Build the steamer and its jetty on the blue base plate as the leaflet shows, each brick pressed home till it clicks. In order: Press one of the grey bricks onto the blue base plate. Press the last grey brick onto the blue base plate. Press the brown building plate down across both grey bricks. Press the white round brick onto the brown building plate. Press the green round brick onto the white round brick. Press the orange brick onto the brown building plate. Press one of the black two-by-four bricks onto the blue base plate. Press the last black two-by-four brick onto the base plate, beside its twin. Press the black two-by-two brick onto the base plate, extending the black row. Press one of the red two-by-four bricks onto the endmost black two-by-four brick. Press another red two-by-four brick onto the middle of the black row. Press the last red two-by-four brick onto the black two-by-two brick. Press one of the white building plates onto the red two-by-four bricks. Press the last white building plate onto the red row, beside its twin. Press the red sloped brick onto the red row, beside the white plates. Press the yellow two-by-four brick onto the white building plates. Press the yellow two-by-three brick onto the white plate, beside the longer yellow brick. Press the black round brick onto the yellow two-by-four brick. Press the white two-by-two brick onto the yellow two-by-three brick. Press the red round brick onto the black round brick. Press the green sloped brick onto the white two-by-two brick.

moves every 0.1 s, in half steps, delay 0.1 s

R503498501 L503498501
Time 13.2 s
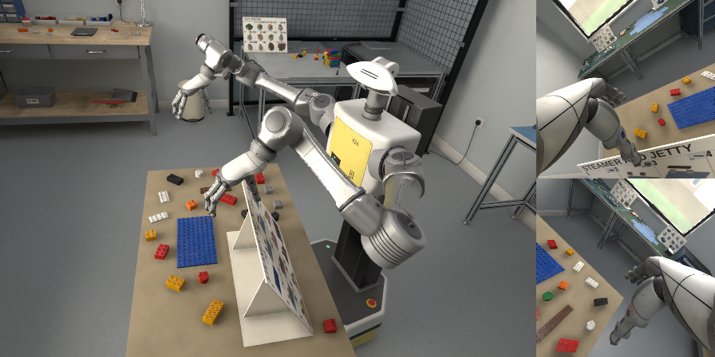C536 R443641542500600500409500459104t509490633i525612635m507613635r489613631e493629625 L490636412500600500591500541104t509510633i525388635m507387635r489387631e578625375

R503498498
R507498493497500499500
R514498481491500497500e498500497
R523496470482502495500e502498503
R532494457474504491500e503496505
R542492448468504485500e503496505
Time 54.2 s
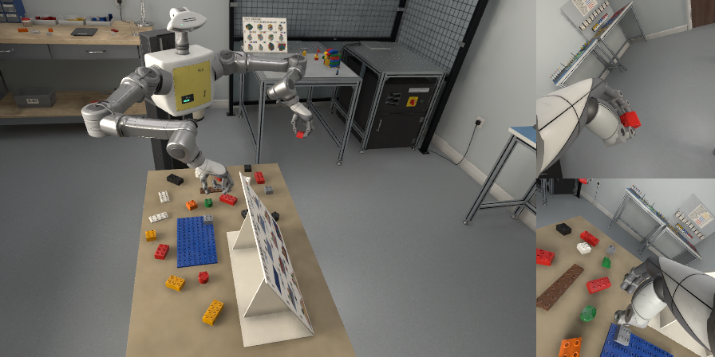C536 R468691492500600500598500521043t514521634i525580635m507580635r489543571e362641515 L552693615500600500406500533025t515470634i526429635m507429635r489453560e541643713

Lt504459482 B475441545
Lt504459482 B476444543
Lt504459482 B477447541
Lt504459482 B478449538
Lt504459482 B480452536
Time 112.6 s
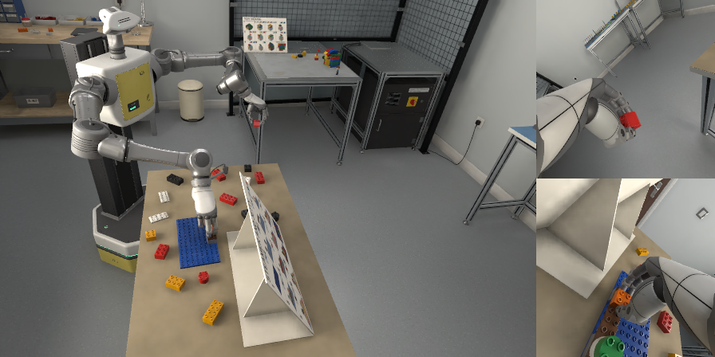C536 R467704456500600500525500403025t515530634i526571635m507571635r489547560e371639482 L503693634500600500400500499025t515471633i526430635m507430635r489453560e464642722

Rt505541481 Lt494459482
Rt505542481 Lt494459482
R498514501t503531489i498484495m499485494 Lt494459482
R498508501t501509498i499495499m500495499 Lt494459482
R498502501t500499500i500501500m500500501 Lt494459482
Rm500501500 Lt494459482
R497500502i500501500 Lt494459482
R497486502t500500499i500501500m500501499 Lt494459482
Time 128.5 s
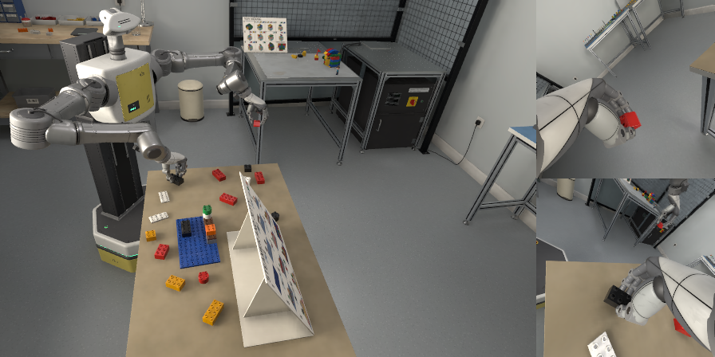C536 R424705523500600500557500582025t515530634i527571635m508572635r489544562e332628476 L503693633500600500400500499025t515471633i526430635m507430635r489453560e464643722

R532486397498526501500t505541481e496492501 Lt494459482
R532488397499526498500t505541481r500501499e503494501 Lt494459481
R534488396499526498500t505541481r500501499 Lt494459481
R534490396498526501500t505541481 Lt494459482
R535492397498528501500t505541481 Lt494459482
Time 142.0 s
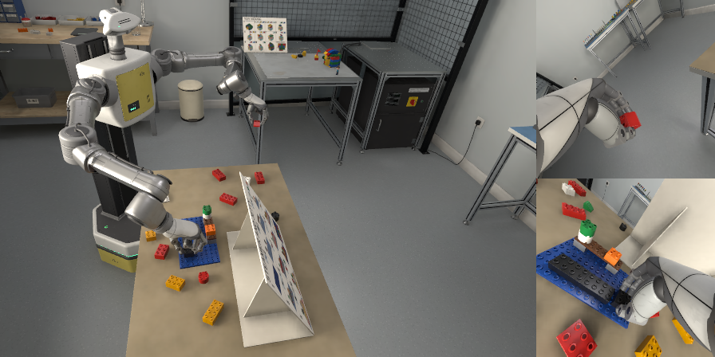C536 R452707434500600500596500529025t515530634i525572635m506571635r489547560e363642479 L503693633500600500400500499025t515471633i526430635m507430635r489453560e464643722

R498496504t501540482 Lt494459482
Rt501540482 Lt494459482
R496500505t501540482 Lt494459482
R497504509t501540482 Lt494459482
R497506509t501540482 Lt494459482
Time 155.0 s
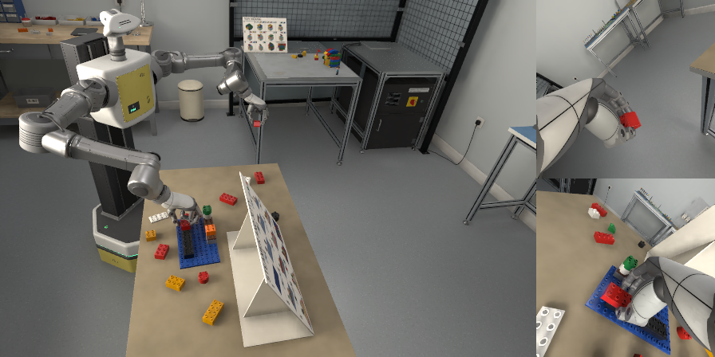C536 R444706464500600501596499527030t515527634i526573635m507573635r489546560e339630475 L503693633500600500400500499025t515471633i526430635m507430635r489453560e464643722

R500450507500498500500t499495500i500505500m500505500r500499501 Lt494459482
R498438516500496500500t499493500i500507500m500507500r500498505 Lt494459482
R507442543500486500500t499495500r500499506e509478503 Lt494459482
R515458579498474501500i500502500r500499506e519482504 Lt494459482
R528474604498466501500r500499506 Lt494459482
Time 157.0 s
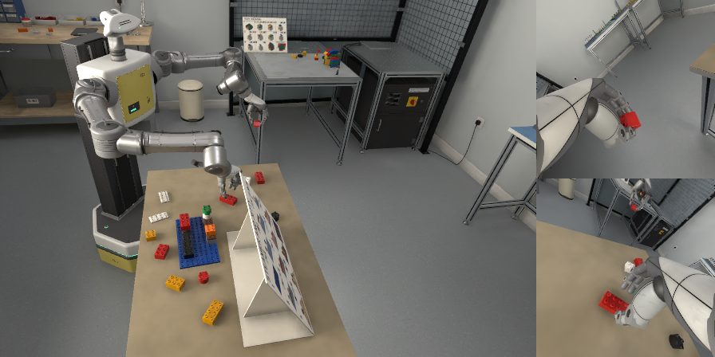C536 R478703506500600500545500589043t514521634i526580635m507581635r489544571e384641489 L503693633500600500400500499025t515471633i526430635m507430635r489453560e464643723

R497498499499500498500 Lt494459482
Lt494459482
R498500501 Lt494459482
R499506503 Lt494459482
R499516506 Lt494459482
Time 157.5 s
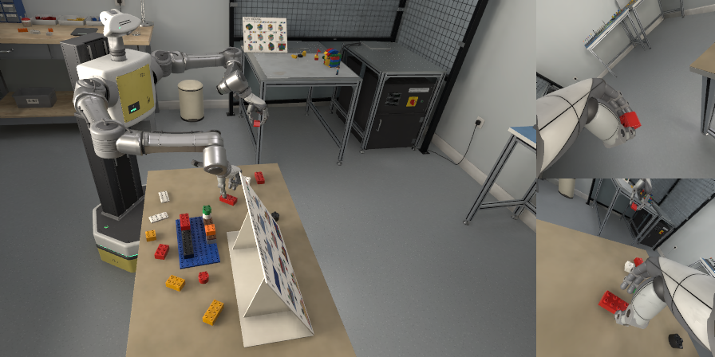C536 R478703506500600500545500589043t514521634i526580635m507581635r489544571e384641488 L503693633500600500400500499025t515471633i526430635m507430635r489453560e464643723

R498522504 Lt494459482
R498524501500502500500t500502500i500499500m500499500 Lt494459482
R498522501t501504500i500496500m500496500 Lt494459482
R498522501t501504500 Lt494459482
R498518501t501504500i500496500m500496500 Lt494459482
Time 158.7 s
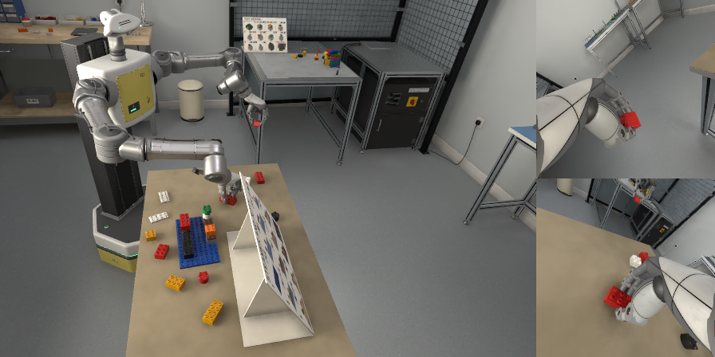C536 R478712507500600500546500589028t515528634i526572635m507572635r489544571e384646489 L503693633500600500400500499025t515471633i526430635m507430635r489453560e464643723

Rt505542481i497479492m499480491 Lt494459482
Rt504540482r500500497 Lt494459482
R498494501t504540483i497477492m499479491r500500497 Lt494459482
R498478501500502500500t504539483r500500497 Lt494459482
R496460498500506500500t504540482r500500497 Lt494459482
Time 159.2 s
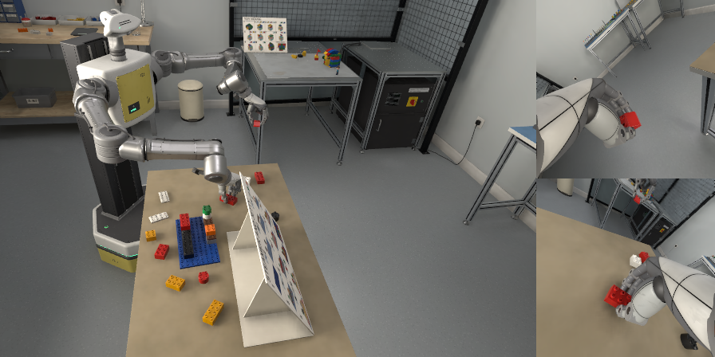C536 R478711507500600500546500589025t515530634i525571635m505571634r489544566e384645489 L503693633500600500400500499025t515471633i526430635m507430635r489453560e464643723

R489440488500516500500t504540482i497478492r500501497e483462489 Lt494459482
R481428472500524500500t504540482r500501497 Lt494459482
R469424443499530498500t504540482r500501497 Lt494459482
R458436422500534500500t504540482r500501498 Lt494459482
R452450410500536500500t504540482 Lt494459482
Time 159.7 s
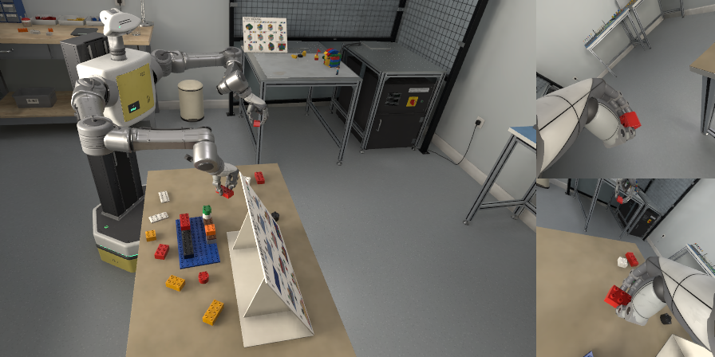C536 R473694496500600499564500577025t515530634i525571635m505571634r489545561e372635483 L503693634500600500400500499025t515471633i526430635m507430635r489453560e464643723

R448464405500536500500t504540482r500502499e438474479 Lt494459482
R446478401500534500500t504540482e443478483 Lt494459482
R443486401500534500500t503540482 Lt494459482
R444498398500534500500t503540482 Lt494459482
R445508400500536500500t503540482m501480491 Lt494459482
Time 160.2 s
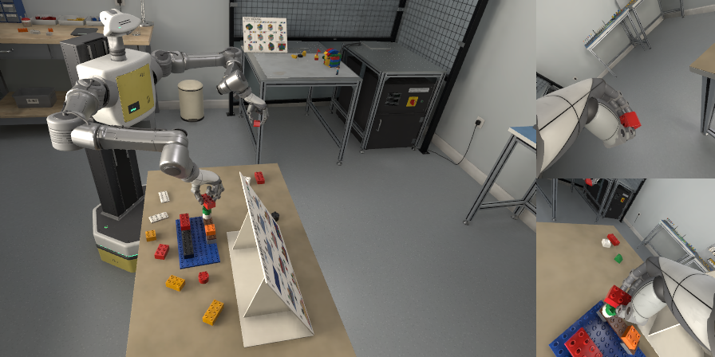C536 R460689471500600500585500553025t515530634i525571635m505571634r489547560e356630478 L503693633500600500400500499025t515471633i526430635m507430635r489453560e464643723

R448518405498534501500t503540482 Lt494459482
R452526414498532501500t503540482e474504493 Lt494459482
R462538432500528500500t503540481e479506497 Lt494459482
R472544451500524500500t503540481 Lt494459482
R483544475498516501500t503540481 Lt494459482
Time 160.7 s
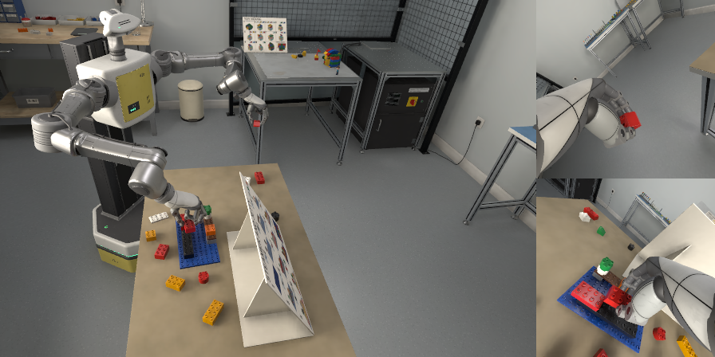C536 R449698450500600501596500528025t515530633i525571635m508571635r489547560e347631476 L503693633500600500400500499025t515471633i526430635m507430635r489453560e464643722

R492534491497510499500t503540482 Lt494459482
R498518501t503540482 Lt494459482
Rt503540482 Lt494459482
Rt503540482 Lt494459482
Rt503540482 Lt494459482
R498498504t503540482 Lt494459482
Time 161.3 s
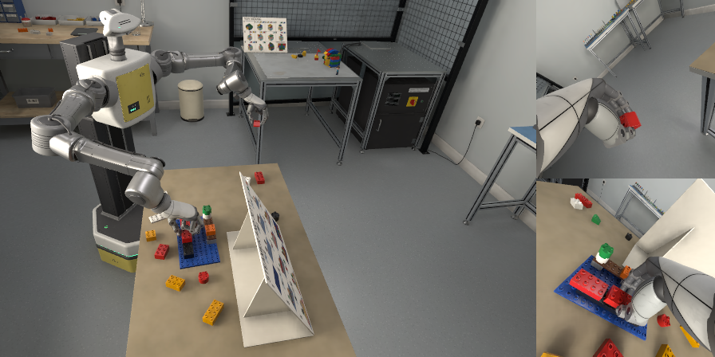C536 R448703449500600500597500524025t515530633i525571635m508571635r489547560e347633476 L503693633500600500400500499025t515471633i526430635m507430635r489453560e464643722

R497502507502500499500t503540482 Lt494459482
R495506511t503540482 Lt494459482
R497506509502500499500t503540482 Lt494459482
R497504507t503540482 Lt494459482
R499504503t503540482 Lt494459482
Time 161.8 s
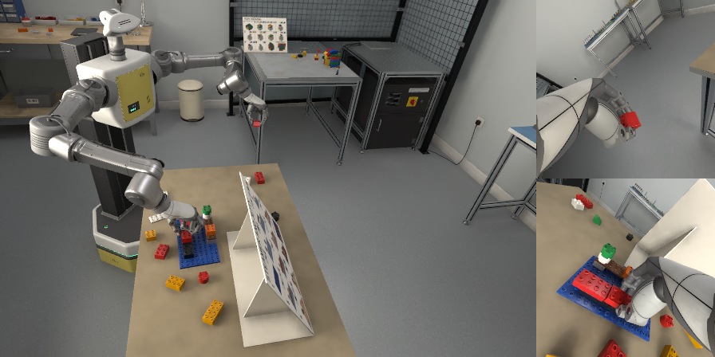C536 R448704450501600501597499524025t515530633i525571635m508571635r489547560e346633476 L503693633500600500400500499025t515471633i526430635m507430635r489453560e464643722

R499506503t503540482 Lt494459482
R499508503t503540482 Lt494459482
R498514504t503540482 Lt494459482
R499520503t503540482 Lt494459482
R499526503500500500500t503540482 Lt494459482
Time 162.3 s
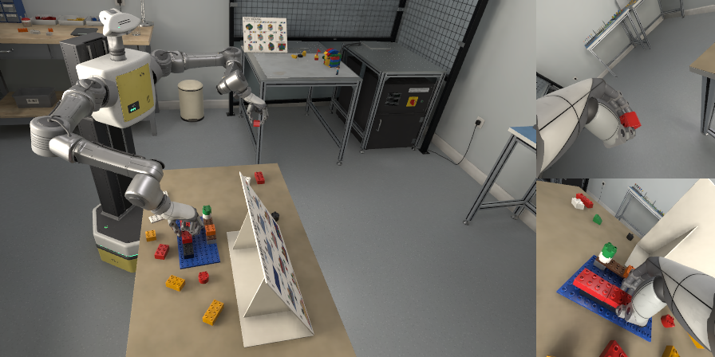C536 R448705450501600500597499524025t515530633i525571635m508571634r489547560e346634476 L503693634500600500400500499025t515471633i526430635m507430635r489453560e464643722

Rt505541482i497479493 Lt494459482
R498522501t505541482m498481492 Lt494459482
Rt505541482 Lt494459482
Rt505541482 Lt494459482
R498518501t503530489i498485495m499486495 Lt494459482
R498510501t501509498i500496499m500496499 Lt494459482
R498502501t500499500i500501500m501500500 Lt494459482
R497500502m501501500 Lt494459482
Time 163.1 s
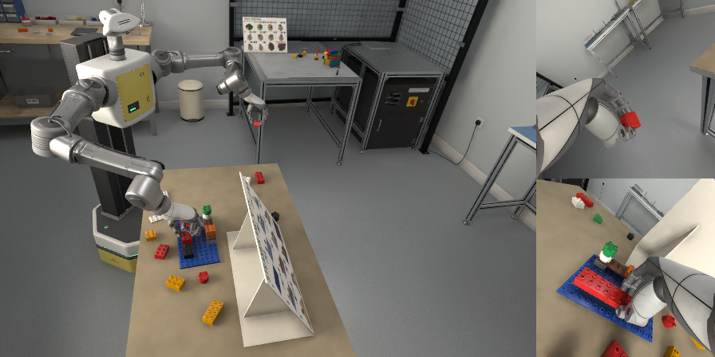C536 R448706450501600500597499524027t515528634i525571635m507571634r489547560e346635476 L503693634500600500400500499025t515471633i526430635m507430635r489453560e464643722

R497496502i500501500m500501500 Lt494459482
R497482502t500501500i500501500m500501500 Lt494459482
R499464506t500498500i500503500m500503500 Lt494459482
R509446521t499493500i500508500m500508500r500498503 Lt494459482
R521440539r500499505e511470505 Lt494459482
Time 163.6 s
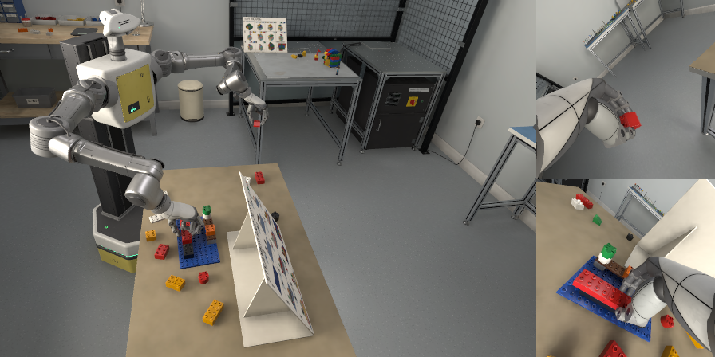C536 R448702451501600501597499524032t515526634i525574635m507575635r489547560e345632476 L503693633500600500400500499025t515471633i526430635m507430635r489453560e464643722

R537446566t499496500i500504500m499504500r500499506 Lt494459482
R551454586r500499506 Lt494459482
R557466599500502500500t500501500r500499505 Lt494459482
R558476601r500498504 Lt494459482
R559484603500502500500e551490512 Lt494459482
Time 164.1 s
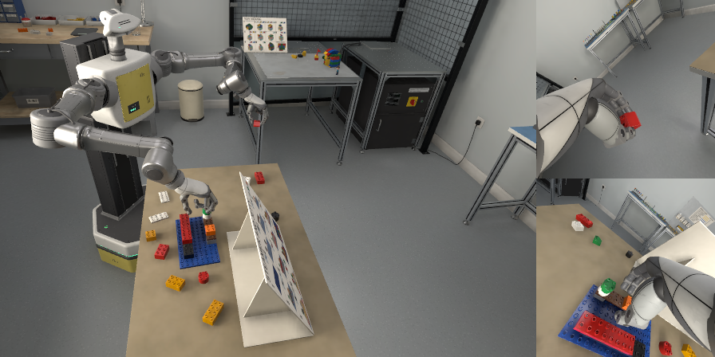C536 R459691470500600500597499523043t514521634i525580635m506580635r489545569e351627477 L503693633500600500400500499025t515471633i526430635m507430635r489453560e464643722

R559486603e558490514 Lt494459482
R559490603e559494516 Lt494459482
R557494604 Lt494459482
R559498603 Lt494459482
R559500603500502500500 Lt494459482
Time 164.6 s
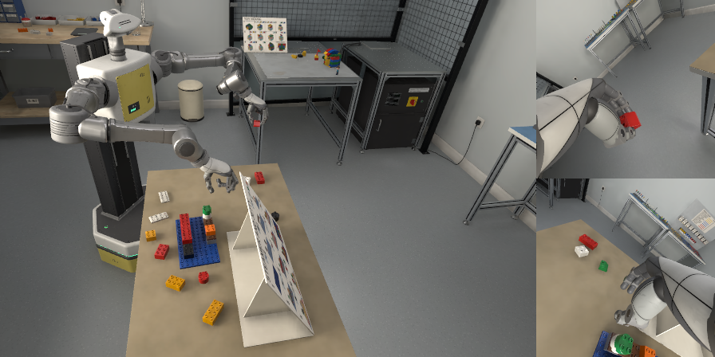C536 R475689496500600500597500522043t514521634i525580635m506580635r489543571e365625481 L503693633500600500400500499025t515471633i526430635m507430635r489453560e464643722

R558502601 Lt494459482
R556506602e576504534 Lt494459482
R558510601499500498500 Lt494459482
R558514601 Lt494459482
R556522598 Lt494459482
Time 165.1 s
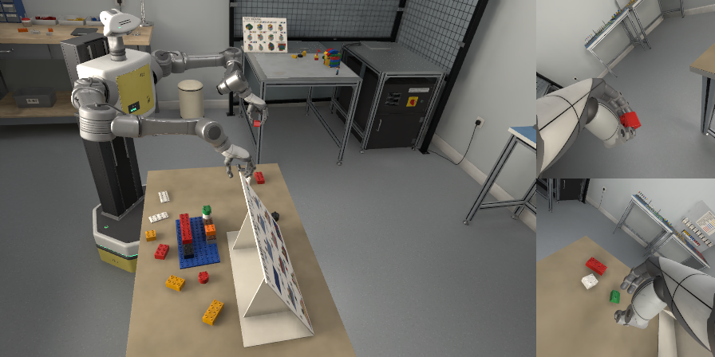C536 R491690521499600500598500521043t514521634i525580635m506580635r489543571e384627490 L503693633500600500400500499025t515471633i526430635m507430635r489453560e464643722

R552526593 Lt494459482
R545532581499502498500 Lt494459482
R537538566e555526543 Lt494459482
R524540544 Lt494459482
R512536525 Lt494459482
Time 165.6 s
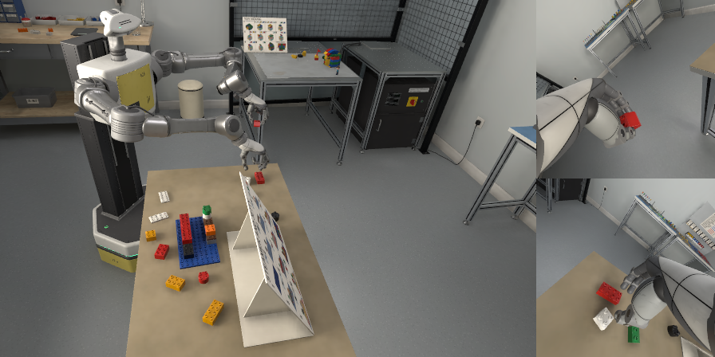C536 R503699542499600499598501521043t514521634i525580635m506580635r489543571e399633501 L503693634500600500400500499025t515471633i526430635m507430635r489453560e464643722

R501524509 Lt494459482
Lt494459482
Lt494459482
Lt494459482
Lt494459482
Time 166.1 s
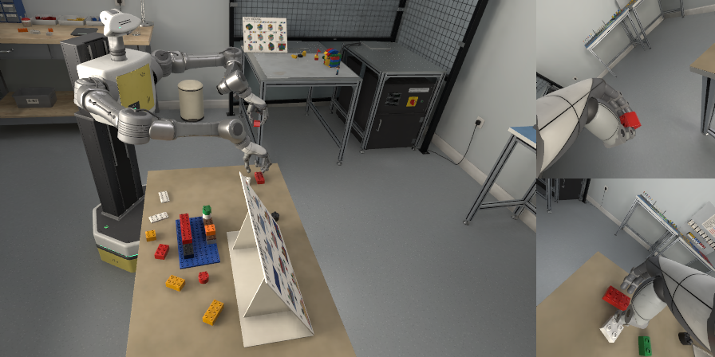C536 R504703544500600499598500521043t514521634i525580635m506580635r489543571e400635501 L503693634500600500400500499025t515471633i526430635m507430635r489453560e464643723

Lt494459482
R498498497 Lt494459482
Lt494459482
Lt494459482
Lt494459482
Lt494459482
Lt494459482
R503504505 Lt494459482
R513512513 Lt494459482
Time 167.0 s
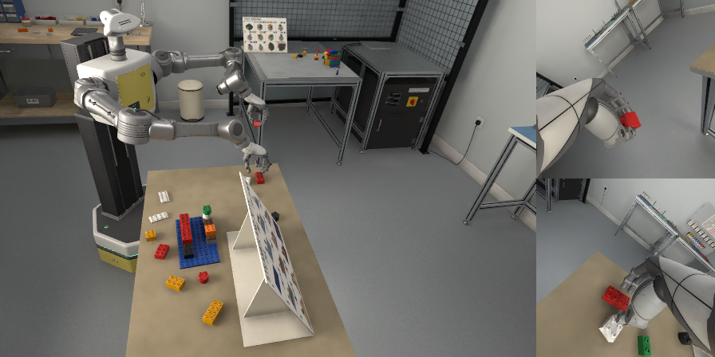C536 R505703544500600500598500521043t514521634i525580635m506580635r489543571e400636501 L503693634500600500400500499025t515471633i526430635m507430635r489453560e464643723

R518520517500498500500 Lt494459482
R516524513i500501500m500501500 Lt494459482
R509524506t500503500i500497500m500497500 Lt494459482
R499524503t501504500i500496500 Lt494459482
R497520499m500496500 Lt494459482
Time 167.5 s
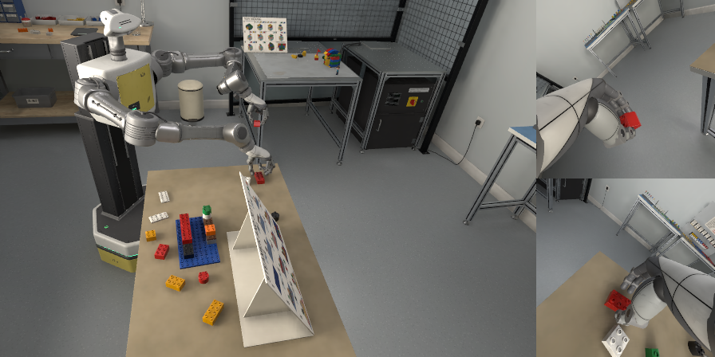C536 R508709547500600500598501522038t514523634i525578635m506578635r489543571e404640505 L503693634500600500400500499025t515471633i526430635m507430635r489453560e464643723

R497516499t500503500i500496500m500496500 Lt494459482
R497510499t500503500i500496500 Lt494459482
Ri500496500m500496500 Lt494459482
Rt500503500i500496500m500496500 Lt494459482
R497498499t500503500i500496500 Lt494459482
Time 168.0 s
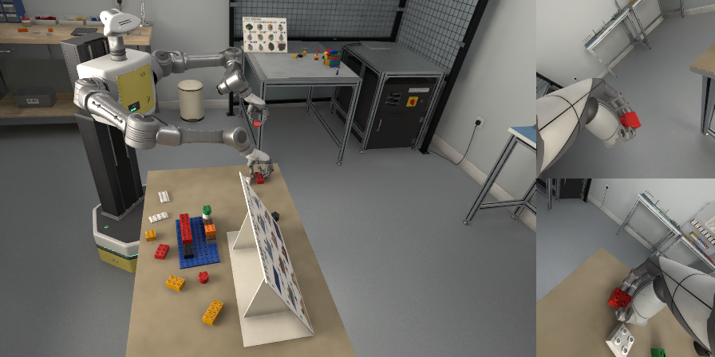C536 R508712547500600500598500522030t515527634i525572635m506573635r489543571e404642505 L503693634500600500400500499025t515471633i526430635m507430635r489453560e464643723

R497500499t500499500i500501500m500501500 Lt494459482
Rt501517496i499493498m500494498r500500499 Lt494459482
Rt503533488i498485495m500486494r500500497 Lt494459482
Rt505542481i498479492m499480491 Lt494459482
Rt504540482r500500497 Lt494459482
R497488499t504540482i497477492m499479491r500500497 Lt494459482
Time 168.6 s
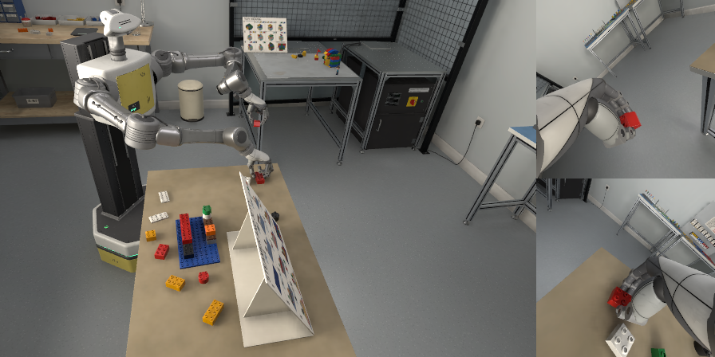C536 R508712547500600500598500522025t515530633i526571635m506572634r489543568e404642505 L503693634500600500400500499025t515471633i526430635m507430635r489453560e464643723

R497472499t504539482r500500497 Lt494459482
R492452488t504540482r500500497 Lt494459482
R483440471t504540482r500501497e482460483 Lt494459482
R472436447t504540482r500501497e469456472 Lt494459482
R460442426t504540482e456462462 Lt494459482
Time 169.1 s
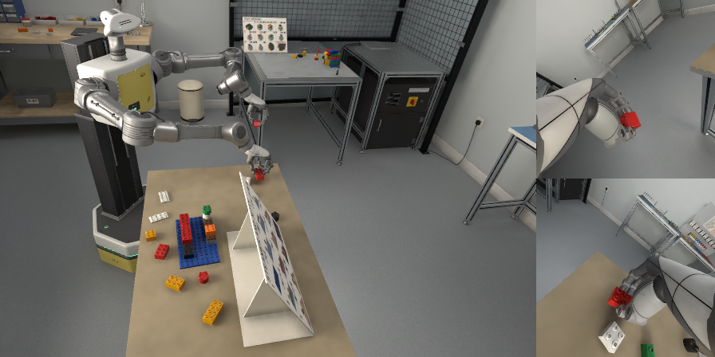C536 R506702543500600499598500522025t515530634i526571635m507572634r489544563e400634501 L504693634500600500400500499025t515471633i526430635m507430635r489453560e464643723

R452454410t504540482r500501498e444472456 Lt494459482
R449462402t504540482e442478457 Lt494459482
R447470403t504540482r500501499e443480461 Lt494459482
R448476400499498503500t504540482r499502499 Lt494459482
R446482401t504540482 Lt494459482
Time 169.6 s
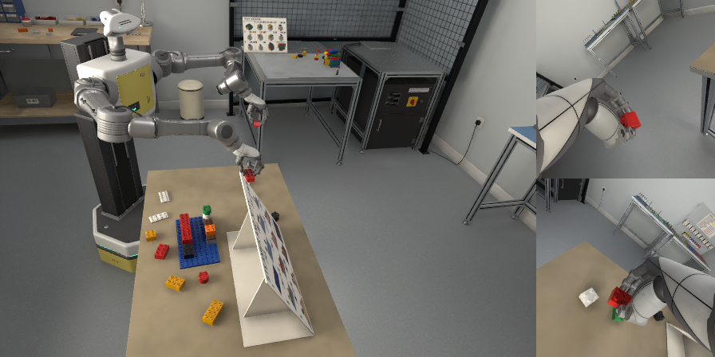C536 R494692520501600499598500522025t515530634i526571635m507572634r489545561e383628489 L503693633500600500400500499025t515471633i526430635m507430635r489453560e464643723

R447484399t504540482 Lt494459482
R448488400t504540482 Lt494459482
R448490400t504540482e452494479 Lt494459482
R448494400t504540482 Lt494459482
R448492400500498500500t504540482 Lt494459482
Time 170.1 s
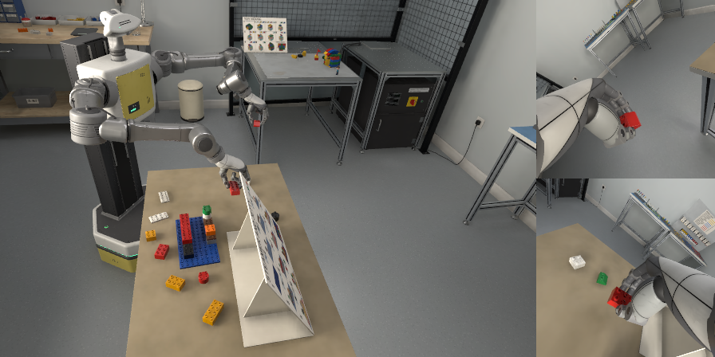C536 R481690494500600499597500522025t515530634i526571635m507572634r488547560e368626482 L503693633500600500400500499025t515471633i526430635m507430635r489453560e464643723

R446498401t504540482 Lt494459482
R448500400t504540482 Lt494459482
R448502400t504540482e473508492 Lt494459482
R448504400t504540482e481508493 Lt494459482
R447508403t504540482e487512494 Lt494459482
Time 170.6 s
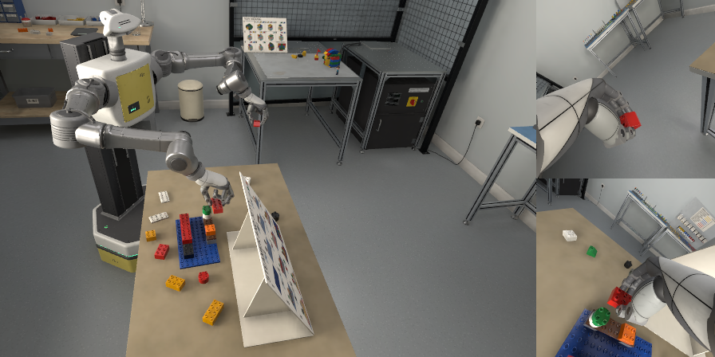C536 R468690468500600500597500523025t515530634i526571635m507572634r488547560e358628479 L503693633500600500400500499025t515471633i526430635m507430635r489453560e464643723

R447512403t504540482 Lt494459482
R449518406t504540482 Lt494459482
R454522410t504540482 Lt494459482
R459526421t504540482 Lt494459482
R466532438498498501500t504540482 Lt494459482
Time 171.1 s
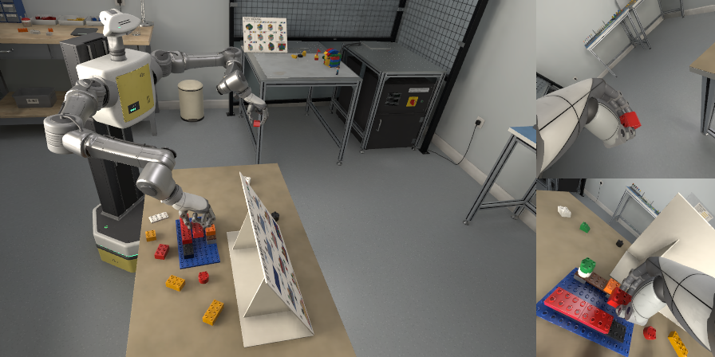C536 R456695443500600500597500523025t515530634i526571635m507572634r488547560e357634478 L503693633500600500400500499025t515471633i526430635m507430635r489453560e464643723

R476534461t504540482 Lt494459482
R488534482t504540482 Lt494459482
R494524494t504540482 Lt494459482
R498510501t504540482 Lt494459482
Rt504540482 Lt494459482
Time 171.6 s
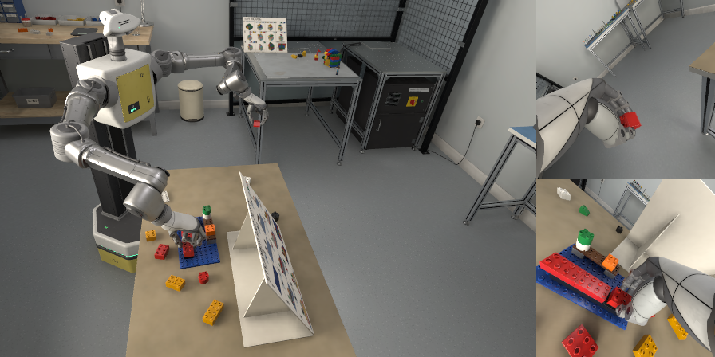C536 R452703435500600499597501524025t515530634i526571635m507572634r488547560e359639478 L503693633500600500400500499025t515471633i526430635m507430635r489453560e464643722

Rt504540482 Lt494459482
Rt504540482 Lt494459482
Rt504540482 Lt494459482
Rt504540482 Lt494459482
R499496506t504540482 Lt494459482
Rt504540482 Lt494459482
Rt504540482 Lt494459482
Rt504540482 Lt494459482
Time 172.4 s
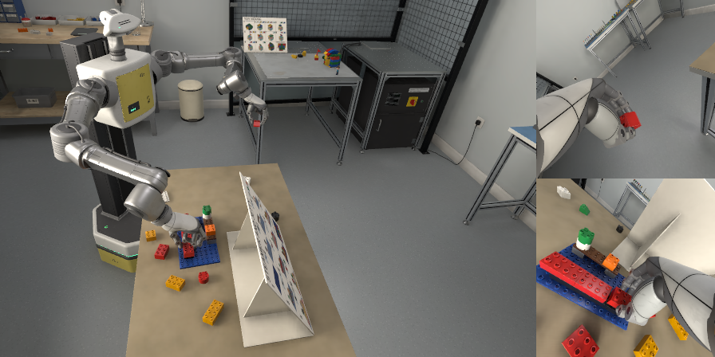C536 R452703435499600499597501524025t515530634i526571635m507572634r488547560e358639478 L503693633500600500400500499025t515471633i526430635m507430635r489453560e464643722

Rt504540482 Lt494459482
Rt504540482 Lt494459482
R497500507502502499500t504540482 Lt494459482
R497506509503502498500t504540482 Lt494459482
R496506508t504540482e506500501 Lt494459482
R496504505t504540482 Lt494459482
R499500503t504540482 Lt494459482
R498504504t504540482 Lt494459482
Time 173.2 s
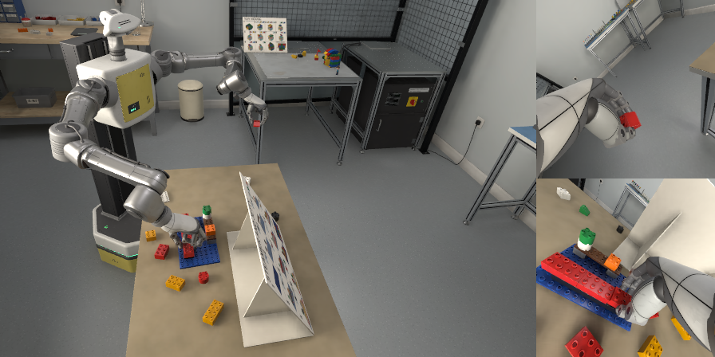C536 R451704437500600501597500523025t515530634i526571635m507572634r488547560e358639478 L503693633500600500400500499025t515471633i526430635m507430635r489453560e464643722

R499508503t504540482 Lt494459482
R497512502t504540482 Lt494459482
R497518502t504540482 Lt494459482
R497522502t504540482 Lt494459482
R498522501t504540482 Lt494459482
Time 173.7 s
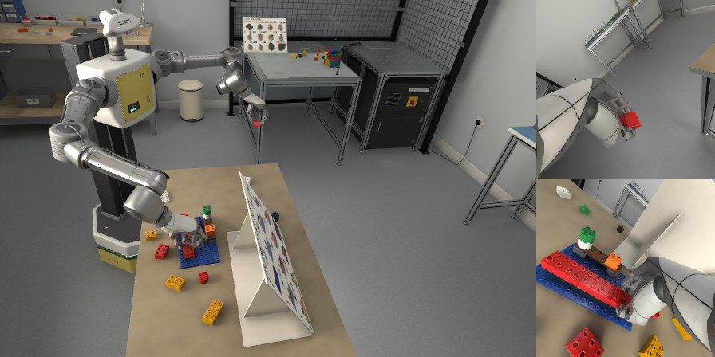C536 R452705437501600500597499523025t515530634i526571635m507572634r488547560e358640478 L503693634500600500400500499025t515471633i526430635m507430635r489453560e464643722

Rt504540482 Lt494459482
Rt505541481i497479492 Lt494459482
Rt505541481 Lt494459482
R497514502t503530489i498485495m499486495 L497494499500502500500t494459482
R497508502t501509498i499495499m500496499 L488474503500506500500t494459482
R497504502t500499500i500501500m500500501 L480454506500512500500t494459482
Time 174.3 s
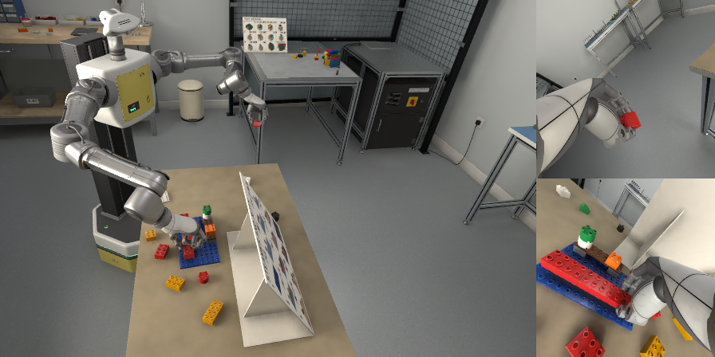C536 R452706437501600500597499523025t515530634i526571635m507572634r488547560e358640478 L503692634500600500400500500025t515471633i526430635m507430635r489453560e463642723

R497502502m500501500 L471444507500516500500t494459482
R497500502i500501500 L471448507500516500500t494459482
R497486502t500500499i500501500m500501499 L480466506t494459482
R498470504500502500500t500498500i500503500m500503500 Lt494459482
R499450513500508500500t499493500i500507500m500507500r500498504 Lt494459482
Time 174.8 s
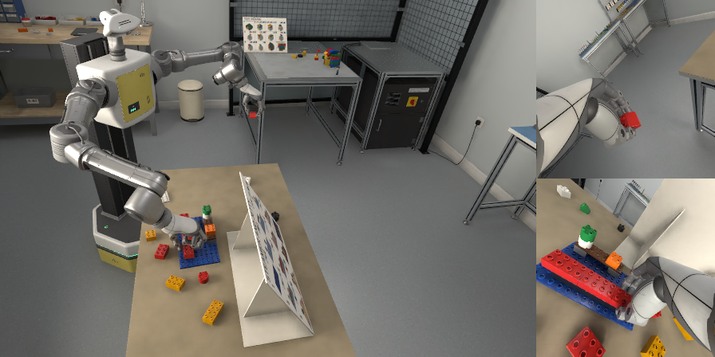C536 R451705436500600501597499523031t515527633i526574635m507574635r488547560e357639478 L498681635501600500401501510025t515471633i526430635m507430635r489453560e461636727

R497438524498514501500t499493500m500507500r500499505 Lt494459482
R493430536498520501500t499495500m500504500r501499506 Lt494459482
R490430543500524500500t500499500i500501500m500500501r501499506e456444498 Lt494459482
R492438542500522500500r500499505 Lt494459482
R494454538500518500500r500498504 Lt494459482
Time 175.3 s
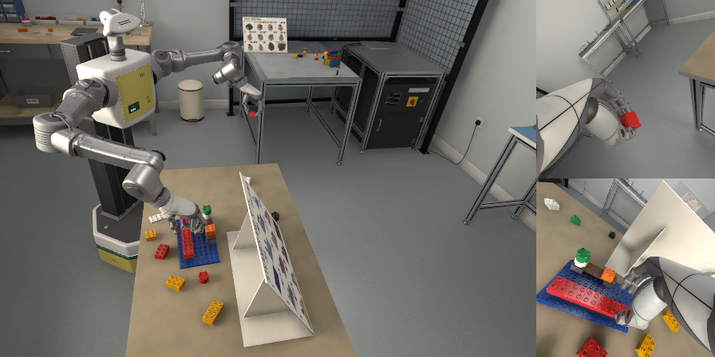C536 R450689444500600500600500508043t514521633i526580635m507581635r489545568e346626477 L497681635500600500401500510025t515471633i526430635m507430635r489453560e461636727

R497476524500510500500t500500501 Lt494459482
Lt494459482
Lt494459482
L498498501t494459482
Lt494459482
